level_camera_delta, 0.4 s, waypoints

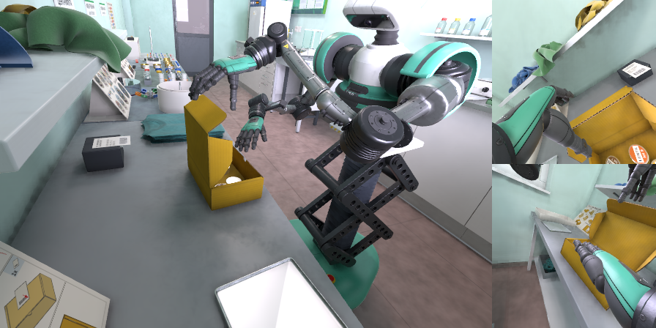R 77 404 787, 18 89 -42, -37 -34 -87, 29, tips 56 104 75, 27 143 97, 5 153 102, -18 145 98, -40 123 85. L -71 182 637, -30 94 -15, 84 34 42, 96, tips 15 12 123, 21 -106 124, 4 -106 125, -13 -107 122, -28 -104 102. Base. Camera 1244, 3 50 87, 100 -7 0

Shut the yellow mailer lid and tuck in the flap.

R524493518502496485499t500500501i500500500m500500500r500501499l500501499 L486501530513500475499t500500500i500500500m500500500r500500499l500500500 B500500500
